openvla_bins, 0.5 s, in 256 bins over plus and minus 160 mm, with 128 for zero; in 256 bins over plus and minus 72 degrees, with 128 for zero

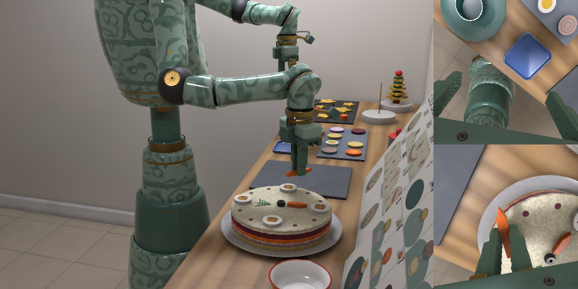R 198 59 1141, 4 95 32, 42 28 -87, 12. L 234 -213 1585, 3 95 32, 14 32 -94, 110. Base. Camera 1391, -3 -95 -32

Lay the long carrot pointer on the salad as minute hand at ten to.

115 152 92 127 104 120 21 128 128 128 128 128 128 255 128 128 128
